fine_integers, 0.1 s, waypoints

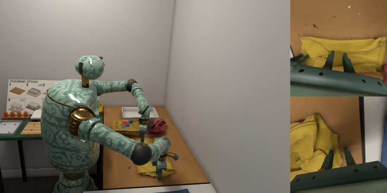R 487 -183 13, 1 5 -100, -1 -100 -5, 32. L 423 32 107, -3 -11 -99, 24 96 -12, 26. Base. Camera 164 -1227 878, 19 92 -34, 98 -17 7
48739,-18300,1329,-30913,116,-87,3237,42297,3192,10677,-3833,-30920,1787,2649,0,0,0

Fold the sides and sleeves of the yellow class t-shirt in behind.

48773,-18108,939,-30873,116,-61,2735,42343,3160,10674,-3821,-30914,1791,2649,-1,4,-3
